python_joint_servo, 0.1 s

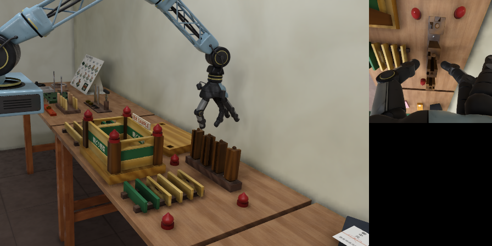R joints 17 50 -1 81 1 50 -19, 805 -245 230, -1 0 -100, 100 0 -1, 52, tips 0 -39 176, 30 125 157, 0 36 178, -30 125 157. Torso joints 666. Base. Camera -96 -1284 648, 57 77 -30, 82 -57 7
arm.servo_j([0.301, 0.870, -0.025, 1.412, 0.021, 0.873, -0.335])
arm.gripper.move(0.052)
arm.move_thumb(0.000, -0.039, 0.176)
arm.move_index(0.030, 0.125, 0.157)
arm.move_middle(0.000, 0.036, 0.178)
arm.move_ring(-0.030, 0.125, 0.157)
torso.move(0.666)
base.move(0.000, 0.000, 0.000)

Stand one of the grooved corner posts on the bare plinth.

arm.servo_j([0.290, 0.899, -0.027, 1.392, 0.030, 0.857, -0.304])
